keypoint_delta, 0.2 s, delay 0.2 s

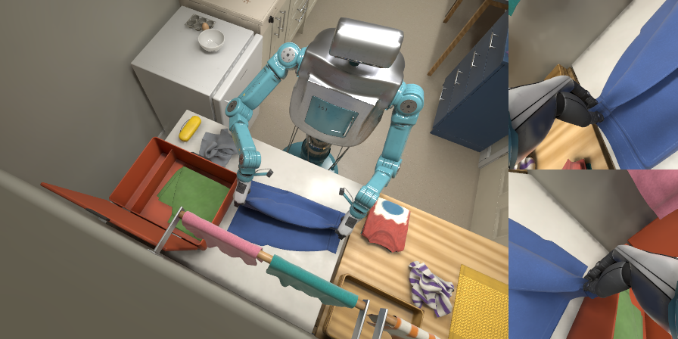R -30 1140 371, 2 100 4, -43 5 -90, 0, tips 16 38 125, 22 52 126, 5 53 125. L 380 1194 263, 3 100 7, 43 -8 90, 2, tips 15 -38 125, 21 -54 126, 5 -55 125. Base. Camera 1278, 1 91 41, 100 -2 0

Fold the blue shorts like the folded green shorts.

R508467526502499507502500507t503531485i496479490m500491496 L497493500504498506508499514t504467484i498521490m500511494 B500500500
